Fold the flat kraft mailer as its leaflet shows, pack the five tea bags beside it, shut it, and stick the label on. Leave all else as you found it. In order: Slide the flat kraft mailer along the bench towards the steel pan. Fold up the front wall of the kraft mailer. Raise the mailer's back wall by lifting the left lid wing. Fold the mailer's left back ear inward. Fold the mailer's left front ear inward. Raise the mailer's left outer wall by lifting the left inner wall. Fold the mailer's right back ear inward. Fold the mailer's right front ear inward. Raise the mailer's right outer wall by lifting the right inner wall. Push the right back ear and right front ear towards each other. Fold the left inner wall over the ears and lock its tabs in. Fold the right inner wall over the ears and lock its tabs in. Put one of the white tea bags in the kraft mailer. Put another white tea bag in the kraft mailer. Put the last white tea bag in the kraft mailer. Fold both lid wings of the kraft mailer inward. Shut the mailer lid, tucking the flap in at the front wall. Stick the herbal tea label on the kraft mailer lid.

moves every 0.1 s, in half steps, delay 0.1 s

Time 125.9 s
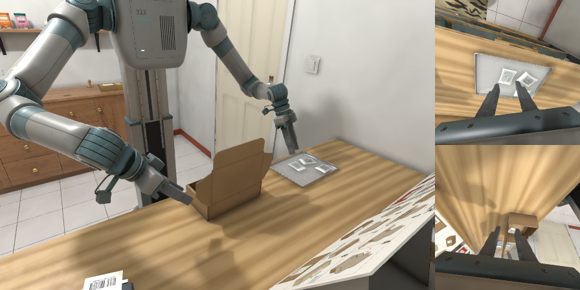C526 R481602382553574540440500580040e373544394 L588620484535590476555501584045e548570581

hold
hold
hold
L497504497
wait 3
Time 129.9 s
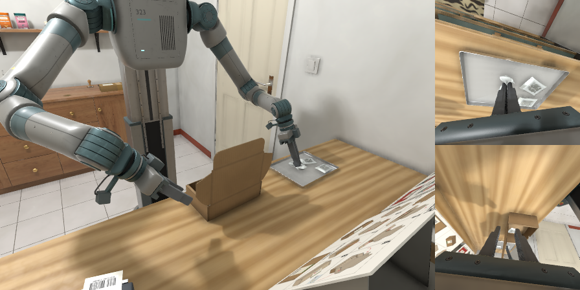C526 R481602382553574540440500580040e373544394 L594636480536590476555501584002e546574575

L501504499
L501490499501500501505
L497470497
L482444496
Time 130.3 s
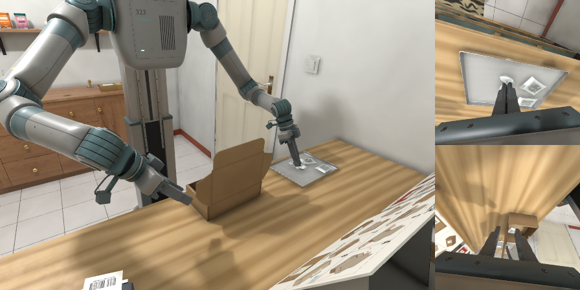C526 R481602382553574540440500580040e373544394 L594635480536590476555500584002e546574575

L465424493
L449412492
L445412491e510488515
L459438494500500500500
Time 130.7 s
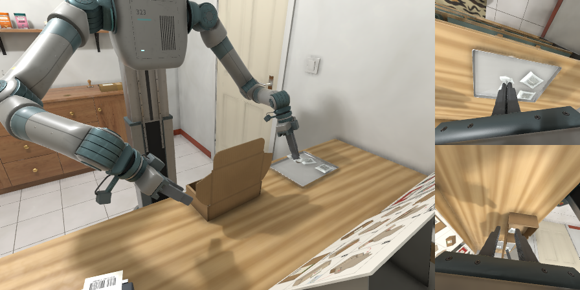C526 R481602382553574540440500580040e373544394 L588623480536590476555500584002e548573575

L477466495
hold
hold
hold
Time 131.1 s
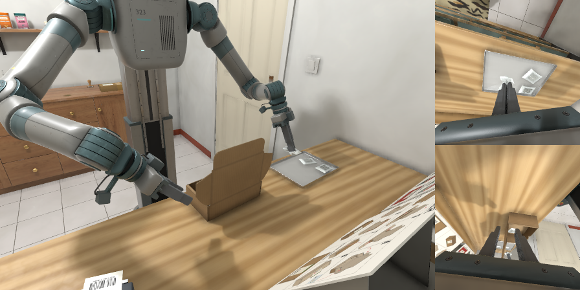C526 R481602382553574540440500580040e373544394 L584616479536590476555500584002e548572575

hold
L463480469500504500500
L426460442499506499500
L389448422499510499500
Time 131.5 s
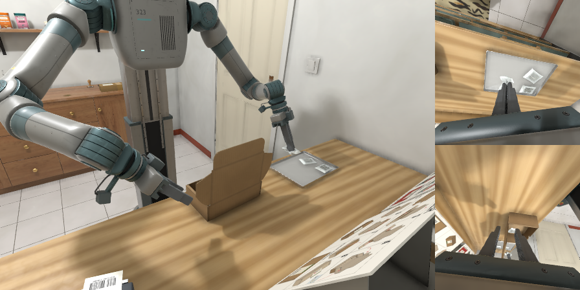C526 R481602382553575540440500580040e373544394 L582614477535590476556501583002e548572575

L372452417499510499500
L360468420499512499500
L355486423499512499500
L359500416499512499500
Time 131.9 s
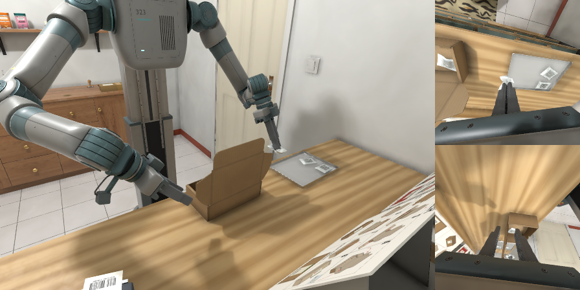C526 R481602382553574540440500580040e373544394 L558607463535589472561500579002e542580558

L364508404499512499500e437536410
L370512393499512499500e436530402
L374516389499512499500e434526399
L375516384497512500500e428522399
